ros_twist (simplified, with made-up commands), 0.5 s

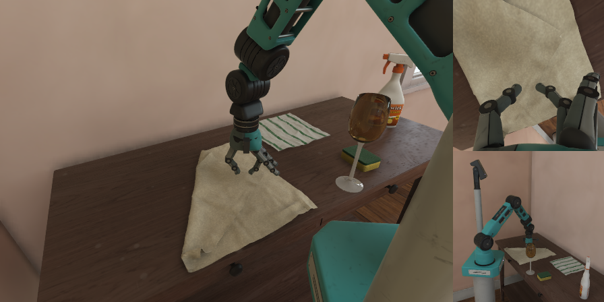R 343 326 65, 1 2 -100, 8 -100 -2, 21, tips 0 -18 121, 19 83 111, 0 17 123, -19 82 112. Camera -189 307 452, 85 10 -52, 10 -99 -3

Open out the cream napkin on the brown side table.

twist: {linear: {x: 0.139, y: -0.051, z: -0.035}, angular: {x: 0.03, y: 0.01, z: -0.38}}
gripper: {position: 0.021}
thumb: {thumb_x: 0.000, thumb_y: 0.000, thumb_z: 0.000}
index: {index_x: 0.000, index_y: -0.003, index_z: 0.003}
middle: {middle_x: 0.000, middle_y: 0.000, middle_z: 0.000}
ring: {ring_x: 0.000, ring_y: 0.000, ring_z: 0.000}
